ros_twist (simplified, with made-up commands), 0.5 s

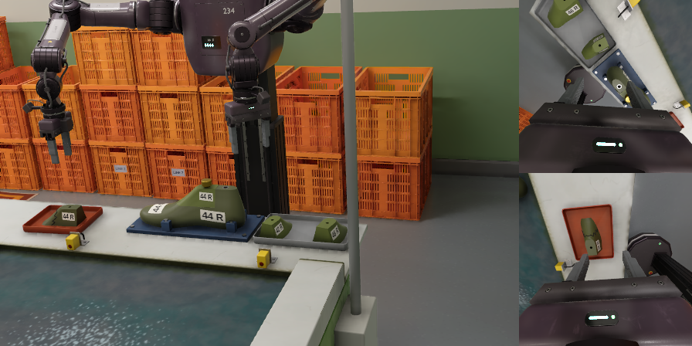R 474 -402 195, 0 -1 -100, -100 -9 0, 62. L 480 202 254, 0 0 -100, 72 -70 0, 80. Base. Camera 2093 846 825, -87 -34 -35, -33 94 -7

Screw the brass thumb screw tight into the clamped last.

right_twist: {linear: {x: 0.000, y: 0.000, z: 0.000}, angular: {x: 0.00, y: 0.00, z: 0.00}}
right_gripper: {position: 0.062}
left_twist: {linear: {x: 0.001, y: 0.016, z: 0.006}, angular: {x: 0.00, y: 0.00, z: 0.00}}
left_gripper: {position: 0.080}
cmd_vel: {linear: {x: 0.000, y: 0.000}, angular: {z: 0.000}}
